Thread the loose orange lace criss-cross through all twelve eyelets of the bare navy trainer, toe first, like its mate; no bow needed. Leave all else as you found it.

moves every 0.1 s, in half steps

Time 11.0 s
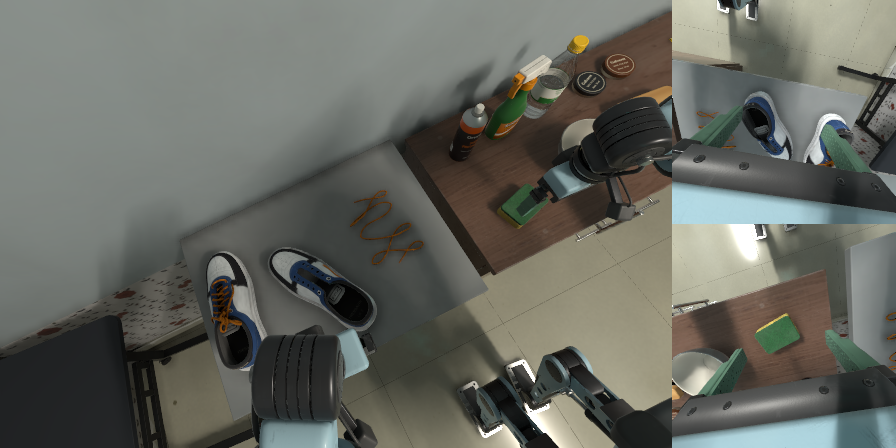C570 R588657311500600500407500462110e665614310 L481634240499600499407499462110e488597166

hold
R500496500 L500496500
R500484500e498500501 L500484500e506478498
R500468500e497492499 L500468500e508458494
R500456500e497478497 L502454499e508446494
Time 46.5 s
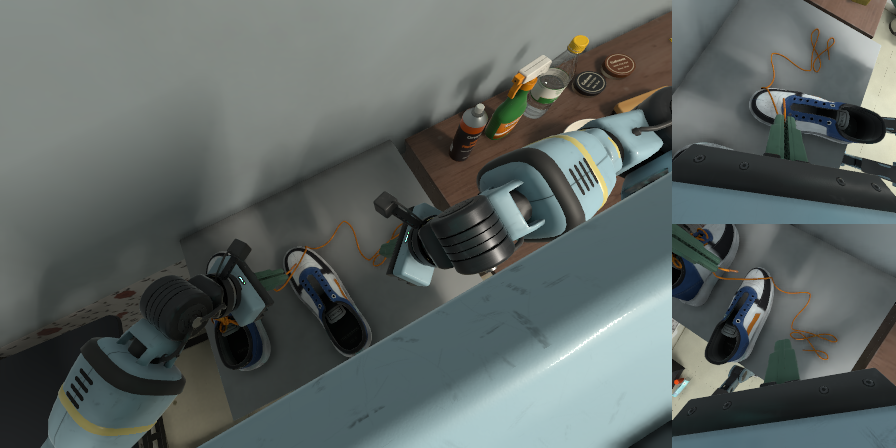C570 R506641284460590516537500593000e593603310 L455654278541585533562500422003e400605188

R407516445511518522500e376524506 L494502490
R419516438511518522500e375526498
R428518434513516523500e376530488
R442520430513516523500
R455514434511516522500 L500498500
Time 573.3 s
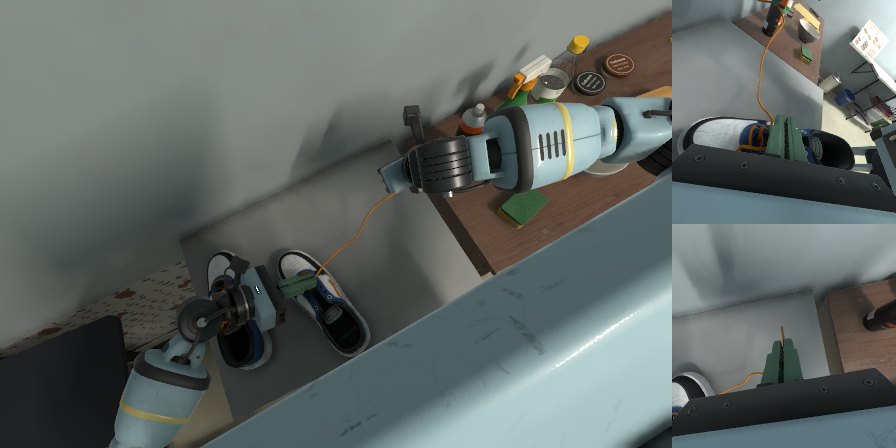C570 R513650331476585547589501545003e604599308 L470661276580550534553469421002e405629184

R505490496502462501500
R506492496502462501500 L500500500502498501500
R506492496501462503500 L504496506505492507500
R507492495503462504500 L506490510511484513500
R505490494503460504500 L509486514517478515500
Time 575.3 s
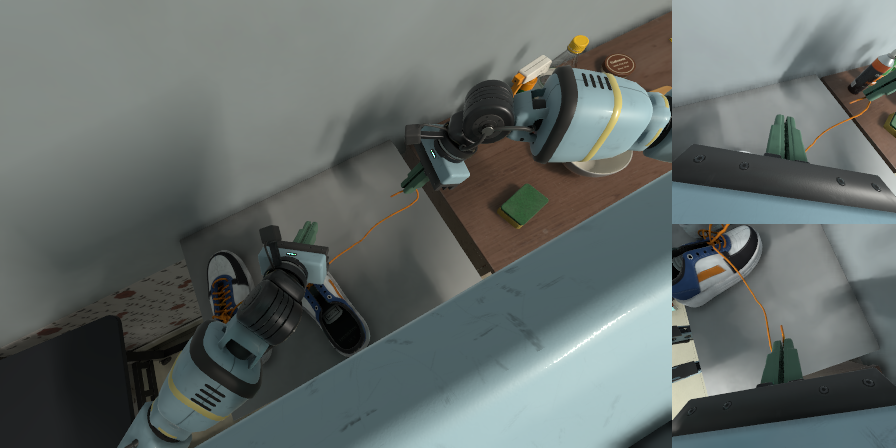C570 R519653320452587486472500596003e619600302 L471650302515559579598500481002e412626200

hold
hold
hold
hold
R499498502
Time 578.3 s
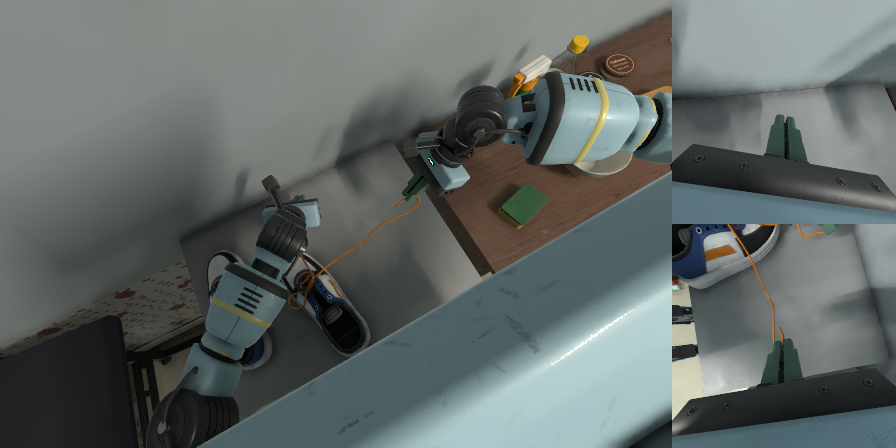C570 R520657317457588481459500591003e617601303 L459674328496574567600500506002e432629219

L502568510477498497500
L500548518485498499500
L499532520496500500514
L498516512500500500500
hold
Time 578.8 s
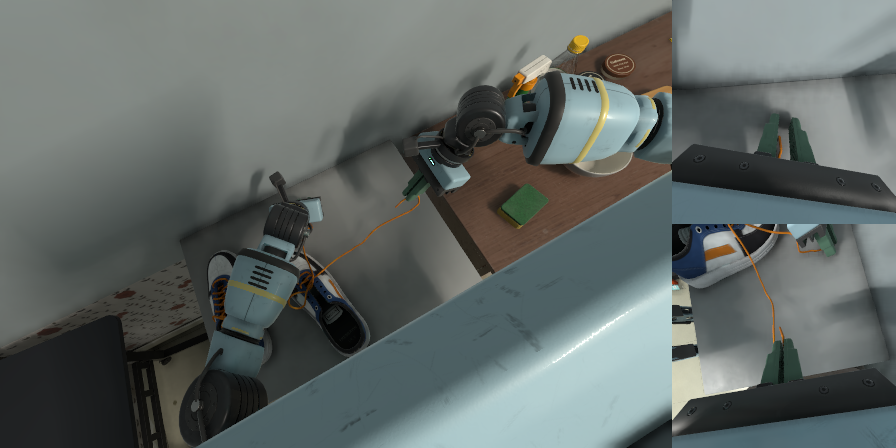C570 R520657317457588480459500591003e617601303 L458686331496581558600499507016e443630225

L499498502
hold
hold
hold
hold
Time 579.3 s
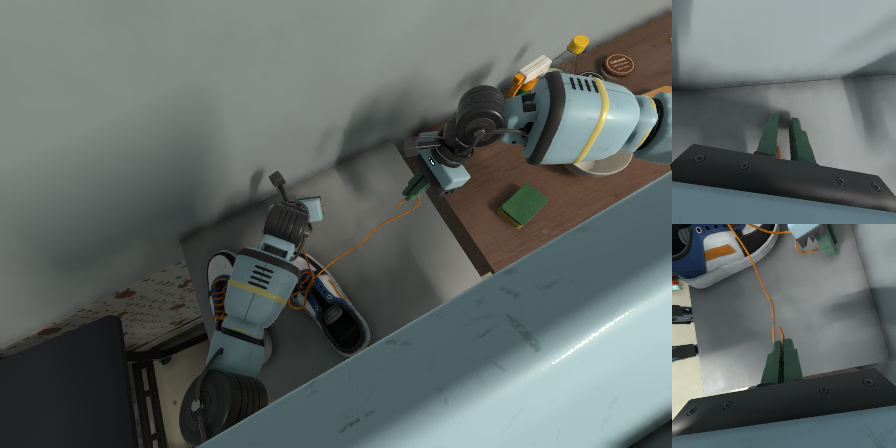C570 R520657317457588480459500591003e617601303 L458686332496581559600500507016e443630225

hold
hold
hold
hold
hold
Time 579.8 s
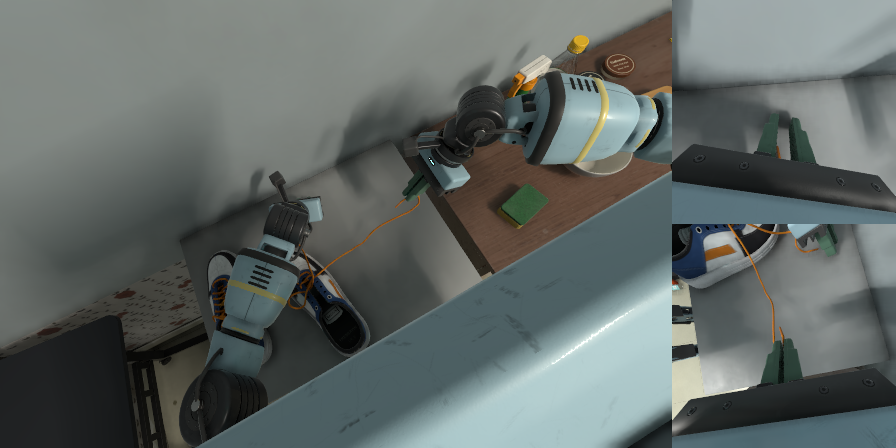C570 R520657317457588480459500591003e617601303 L458686332496581559600500507016e443630225

hold
hold
hold
hold
hold
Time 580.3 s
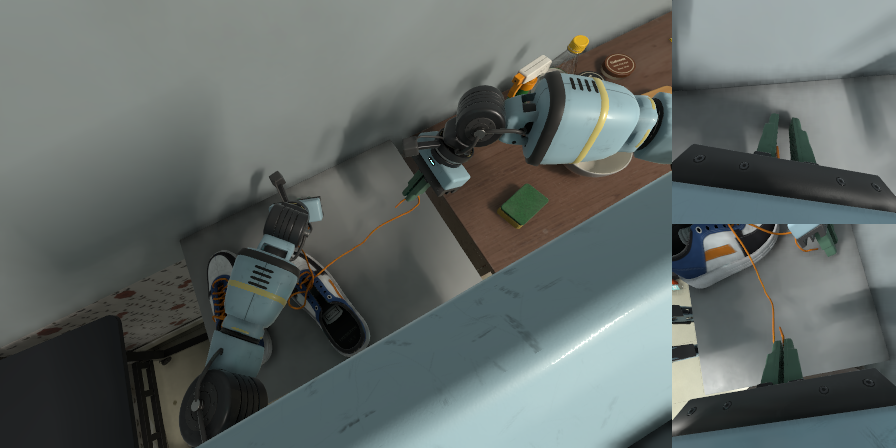C570 R520657317457588480459500591003e617601303 L458686332496581559600500507016e443630225

hold
hold
hold
hold
hold
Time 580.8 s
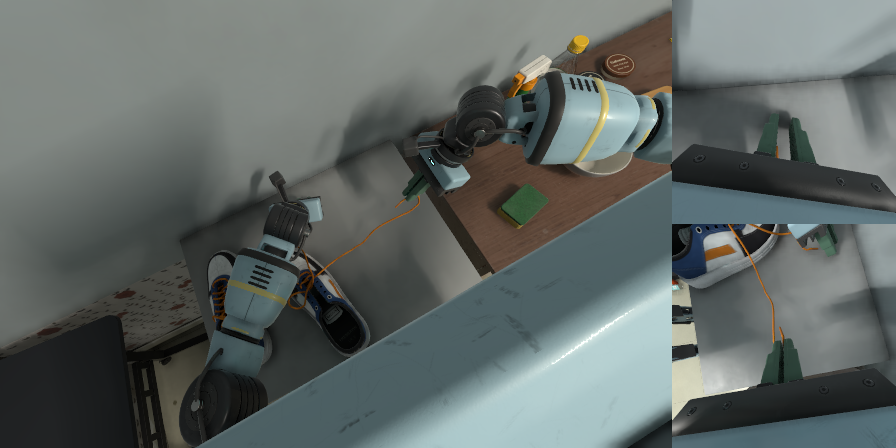C570 R520657317457588480459500591003e617601303 L458686332496581559600500507016e443630225

hold
hold
hold
hold
hold
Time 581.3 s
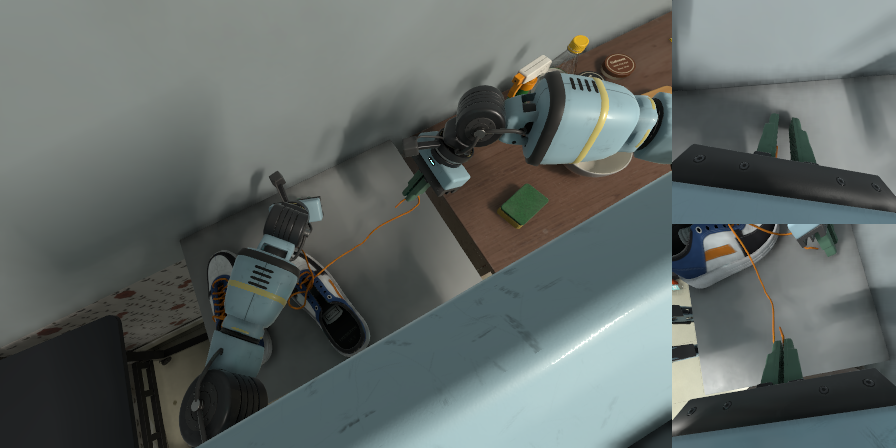C570 R520657317457588480459500591003e617601303 L458686332496581559600500507016e443630225

hold
hold
hold
hold
hold
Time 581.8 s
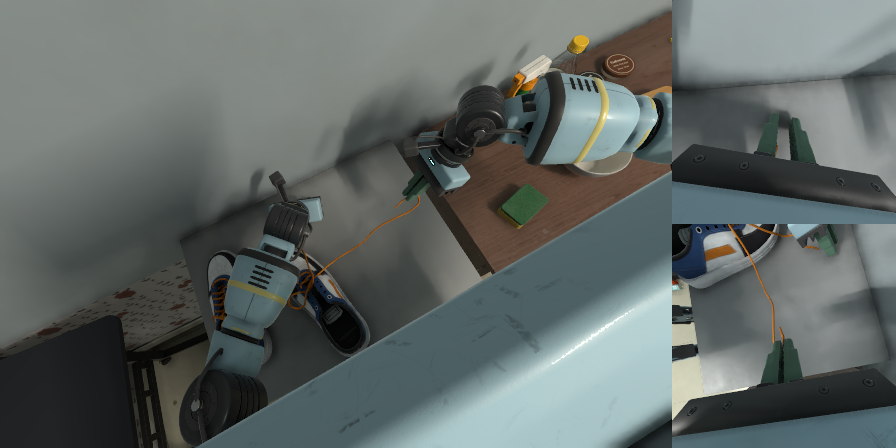C570 R520657317457588480459500591003e617601303 L458686332496581559600500507016e443630225

hold
hold
hold
hold
hold
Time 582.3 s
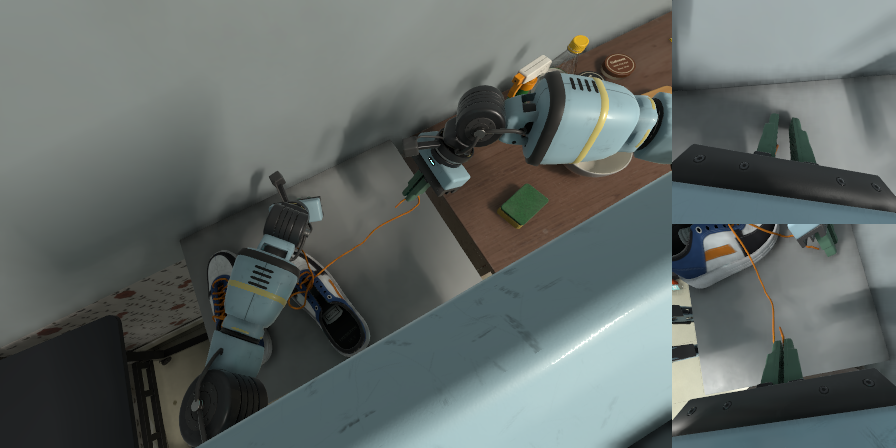C570 R520657317457588480459500591003e617601303 L458686332496581559600500507016e443630225

hold
hold
hold
hold
hold
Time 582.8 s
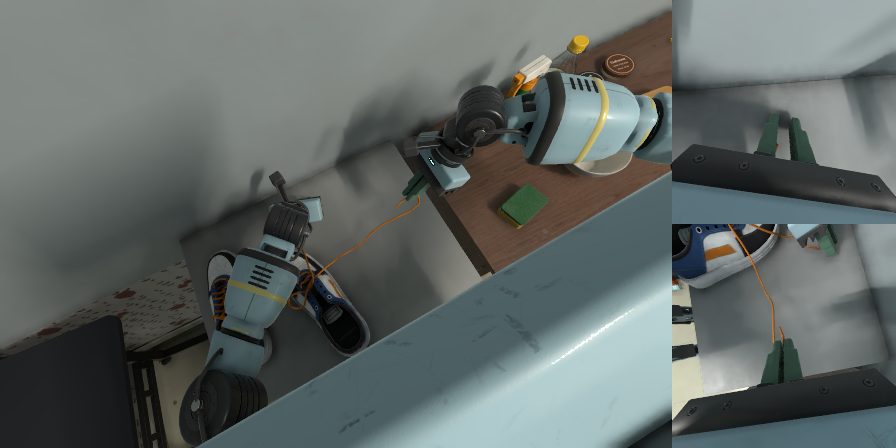C570 R520657317457588480459500591003e617601303 L458686332496581559600500507016e443630225

hold
hold
hold
hold
hold
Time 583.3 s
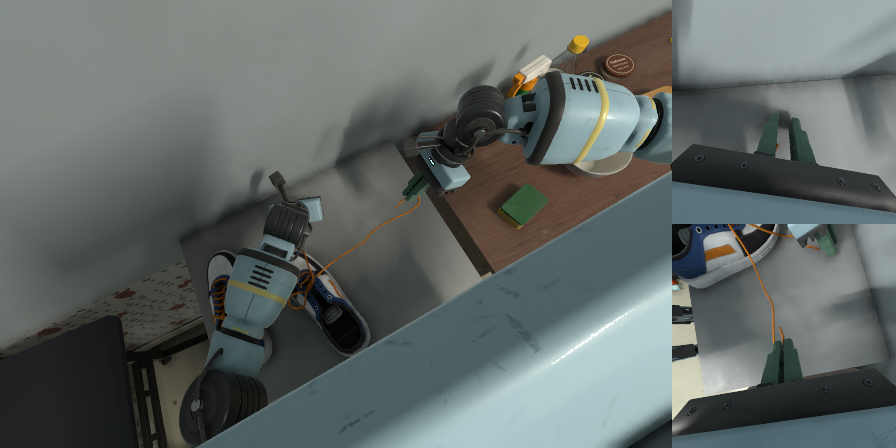C570 R520657317457588480459500591003e617601303 L458686332496581559600500507016e443630225

hold
hold
hold
hold
L500464487500500500484
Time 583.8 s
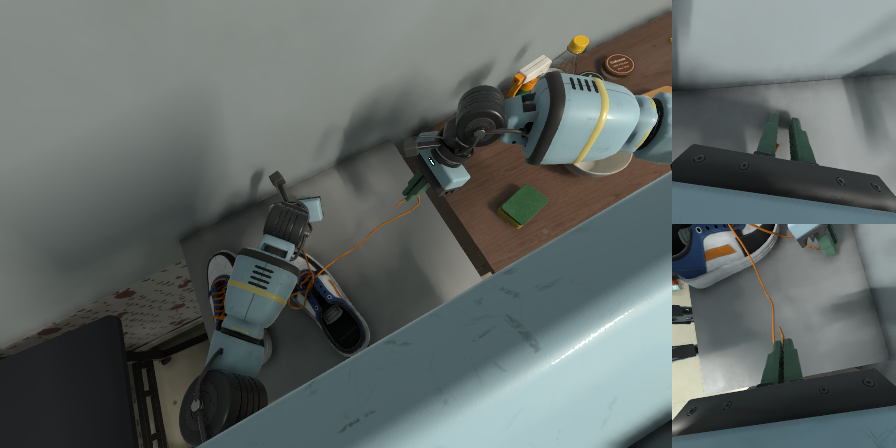C570 R520657317457588480459500591003e617601303 L458685331496581558600500507016e443630225

L502428474
L502416461500496500500e441468479
R497502492501498498500 L506428449500494500500
R488508458501488498500 L511432438497492501500
R478512421501478498500e482496509 L514434429497490501500
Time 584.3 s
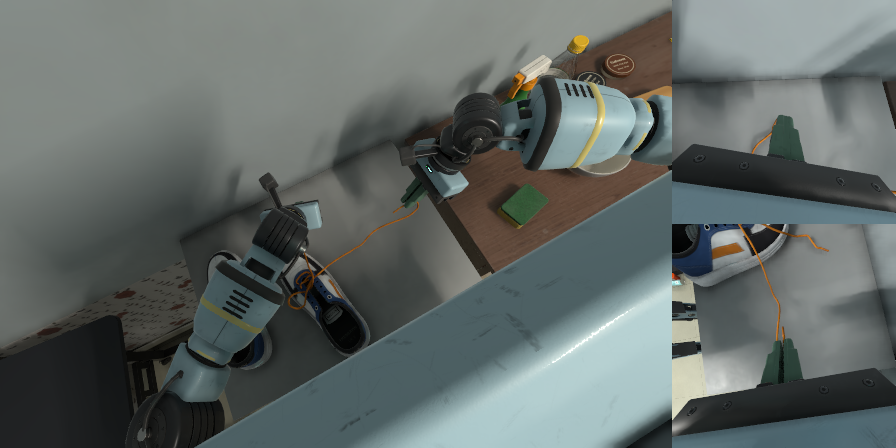C570 R519658314458588479456500590003e616602303 L460667320494581559599500511000e429624219

R466510408502472496500 L519438420500490500500
R456506414502472496500 L520444413500492500500
R445502427502472496500 L520454413498492499500
R438500437502474496500 L521466412498492499500
R429492445502476496500 L523478411500490500500
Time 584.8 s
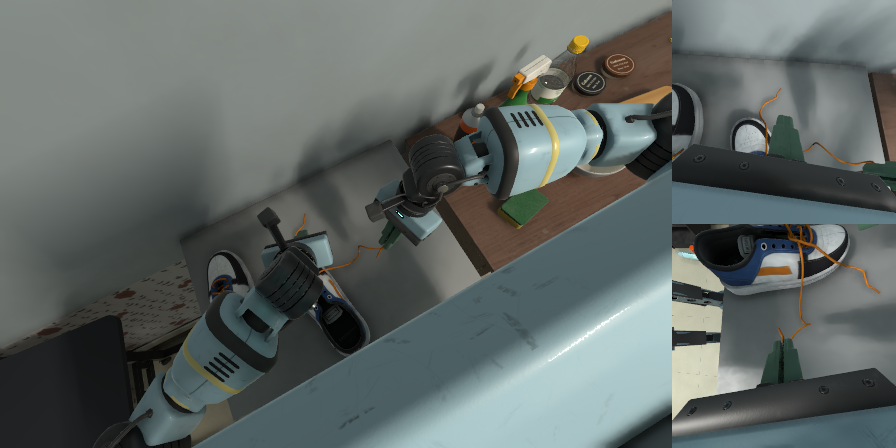C570 R505659291468590471433500574003e602602309 L466653296489580558598499520000e419621211

R422488451502476496500e398490519 L524490409502490501500
R423490458499476493500 L527498404505490503500
R425494470497476489500 L530502398507490504500
R429502486492478485500 L532504399510490503500e492518485
R429502502491478482500 L529504405510492503500e495502493
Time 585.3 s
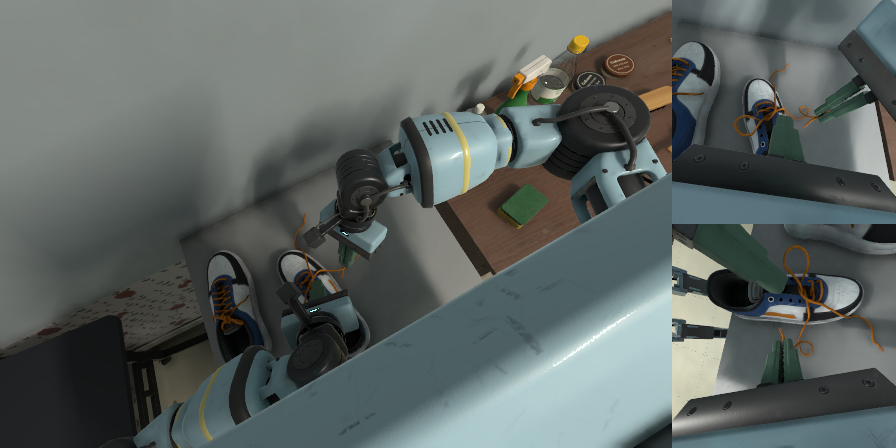C570 R485658283485591463419510558003e574601311 L474652270482575563596499528000e415625205

R430508518489478481500 L524506427509492505500e498488504
R434508527489478481500 L516512452507492504500e503480513
R459508519493486487500 L513536471504494502500e501480512
R485504508 L511558483e500484509
L509542491500500500500e500488504
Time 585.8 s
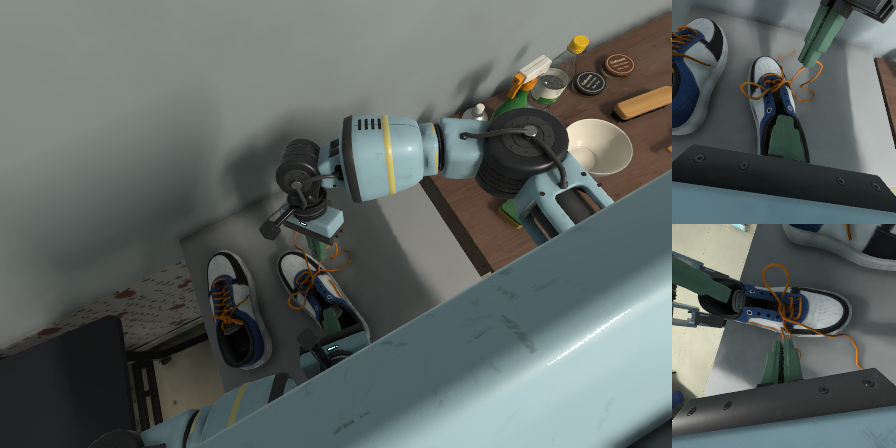C570 R474659287500590456414523546003e551602306 L477659260478572566595500532000e415621207

L505518496e499496502
hold
hold
hold
hold
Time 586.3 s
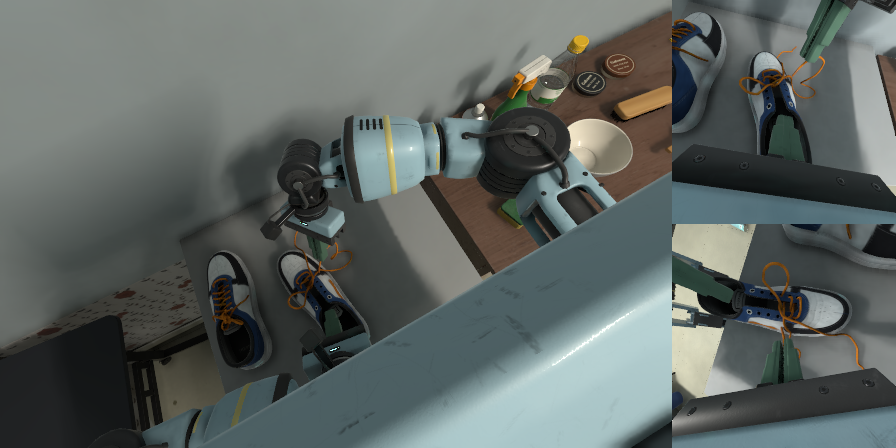C570 R474659287500590456414522546003e551602306 L478661260478572566595500532000e415620207

R500500500
hold
hold
hold
R497500492496490503500 L500516496
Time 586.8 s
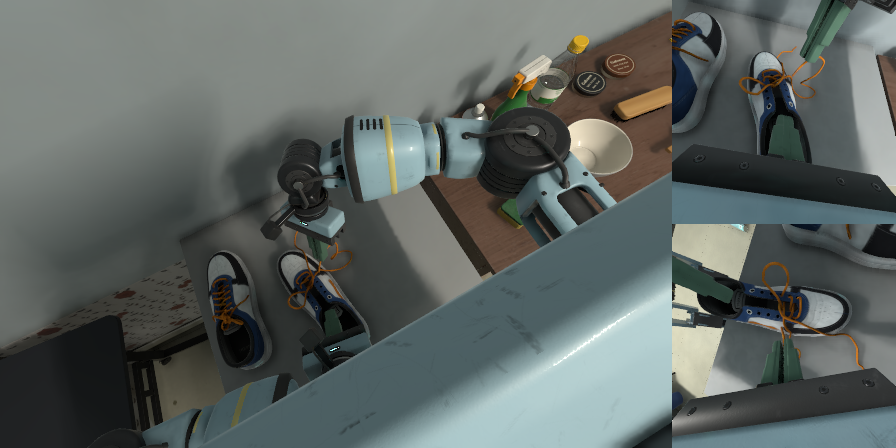C570 R474659287500590456414522546003e551602306 L478661260478572566595500532000e415620207

R492500485493480505500 L502532492
R490504484492480507500 L505534491
R490508488493484505500 L506524492
R496506495496490503500 L505514496
hold
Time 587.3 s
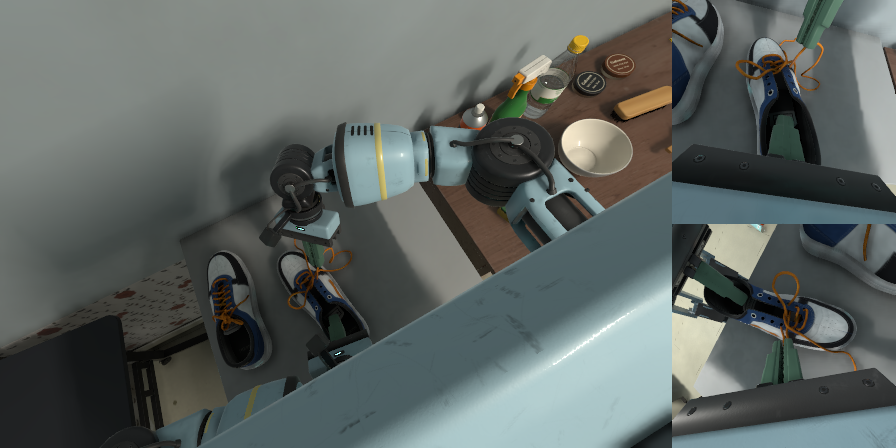C570 R472660284503587451407521532003e548605305 L479668258478572566595500532000e416625206

L500500500
hold
hold
hold
hold
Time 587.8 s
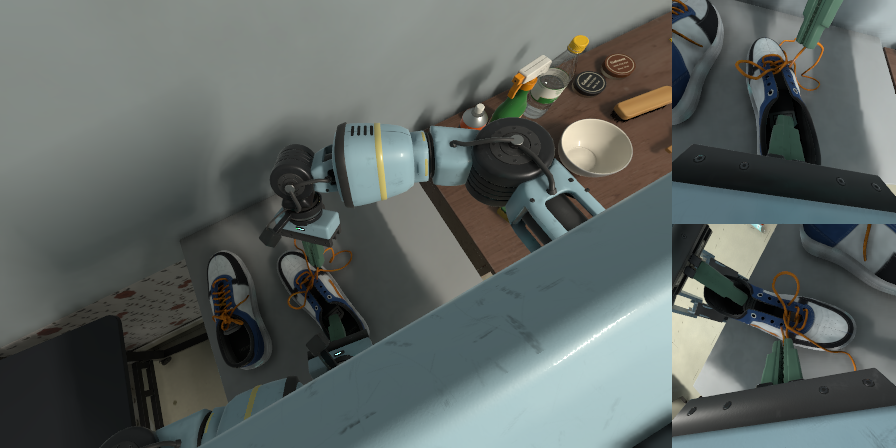C570 R472660284503587451407521532003e548605305 L479668258478572566595500532000e416625206

R499502497
hold
R499504497
hold
R499506497
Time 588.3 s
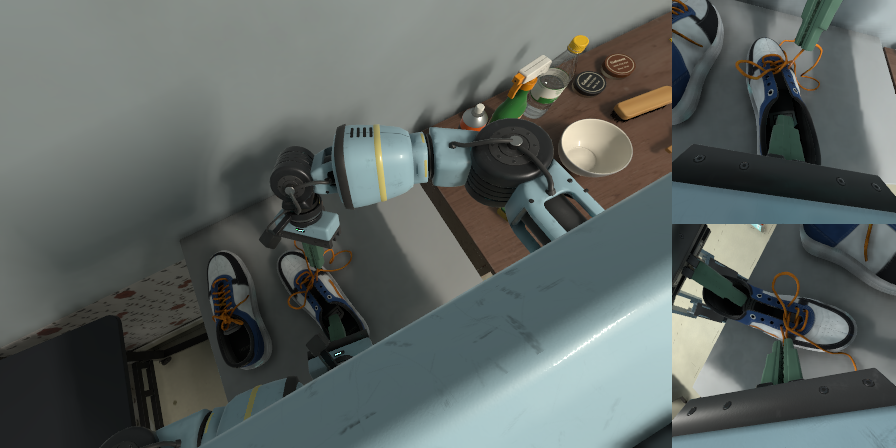C570 R472660284503587451407521532003e547605305 L479668258478572566595500532000e416625206

R500506496
R502506492
R499504493
R498504495
hold
